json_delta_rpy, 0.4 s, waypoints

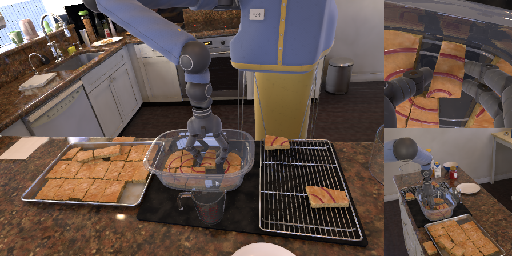R 663 -64 39, 0 0 -100, -42 91 0, 43, tips 0 -33 176, 15 32 178, -15 32 178. Base. Camera 1229 298 615, -67 -49 -55, -50 85 -15

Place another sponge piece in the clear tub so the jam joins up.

{"arm": {"position": {"x": -1.2, "y": 0.3, "z": 2.1}, "rotation": {"roll": -6.6, "pitch": -3.1, "yaw": 0.2}, "grip": 0.33, "thumb": {"thumb_x": 0.0, "thumb_y": -4.3, "thumb_z": 0.1}, "index": {"index_x": 0.0, "index_y": 4.1, "index_z": 0.0}, "middle": {"middle_x": 0.0, "middle_y": 4.1, "middle_z": 0.0}}, "base": {"forward": 0.0, "left": 0.1, "turn_left": 0.0}}
